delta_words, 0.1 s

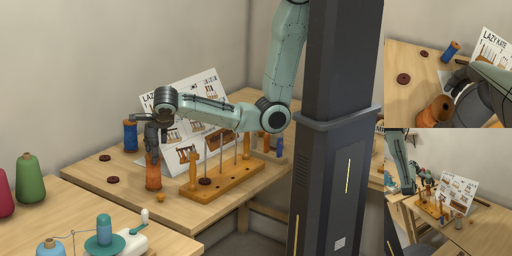R -121 885 1861, -3 100 1, -17 -1 98, 69, tips 20 12 149, 31 100 150, 8 99 150, -14 48 79. Base. Camera 1013, 0 39 92, 100 -1 0

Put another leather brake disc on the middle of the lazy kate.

R up 25 cw 3 tipleft 1 open 1t500500500i500500500m500500500r500500500 B500500500
